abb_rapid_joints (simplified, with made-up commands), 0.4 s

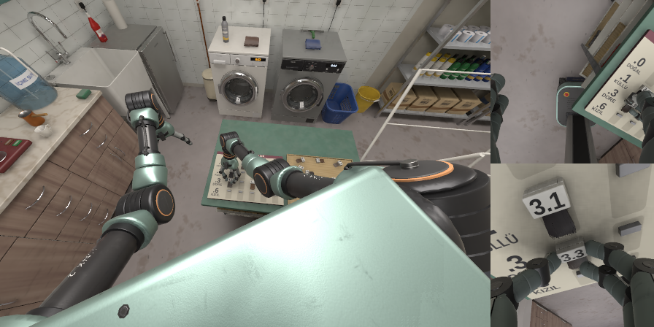R joints 33 -9 37 7 -90 140, 473 -99 38, -36 21 -91, -69 -71 11, 20, tips 0 -20 145, 12 20 147, -12 15 145. L joints 44 -17 61 -13 -105 99, 615 92 251, 0 0 -100, 0 -100 0, 126, tips 0 75 145, 12 -74 147, -12 -74 147. Torso joints 945. Base. Head -24 60. Camera 116 -27 829, 45 -20 -87, -41 -91 0
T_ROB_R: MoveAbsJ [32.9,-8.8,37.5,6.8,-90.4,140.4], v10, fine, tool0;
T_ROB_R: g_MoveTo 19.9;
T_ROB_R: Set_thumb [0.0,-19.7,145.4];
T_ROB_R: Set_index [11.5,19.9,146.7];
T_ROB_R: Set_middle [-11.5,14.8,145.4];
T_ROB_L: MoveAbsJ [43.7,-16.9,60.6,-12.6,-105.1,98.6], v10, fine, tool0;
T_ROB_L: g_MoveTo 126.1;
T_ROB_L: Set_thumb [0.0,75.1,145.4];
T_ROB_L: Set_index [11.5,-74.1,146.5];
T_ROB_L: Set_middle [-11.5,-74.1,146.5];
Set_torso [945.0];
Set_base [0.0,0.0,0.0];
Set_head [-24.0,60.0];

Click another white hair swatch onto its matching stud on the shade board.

T_ROB_R: MoveAbsJ [32.4,-8.9,38.8,6.7,-91.2,140.5], v20, fine, tool0;
T_ROB_R: g_MoveTo 26.6;
T_ROB_R: Set_thumb [0.0,-24.3,145.7];
T_ROB_R: Set_index [11.5,23.8,147.0];
T_ROB_R: Set_middle [-11.5,18.9,145.4];
